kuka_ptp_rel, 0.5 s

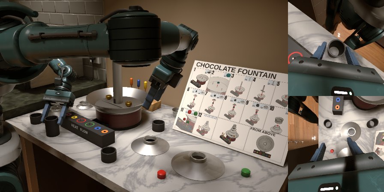R joints 105 66 -109 101 -60 83 -88, 405 -277 212, -21 36 -91, 87 49 -1, 70. L joints 75 50 -114 122 -69 52 -86, 206 97 58, -54 -46 -71, -66 75 1, 60. Torso joints 505. Base. Camera -63 -882 487, 55 77 -32, 81 -58 1

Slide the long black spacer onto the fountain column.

L: PTP_REL {A1 0.02, A2 0.18, A3 0.08, A4 0.25, A5 -0.11, A6 -0.06, A7 -0.01}
L: GRIP(10.4)
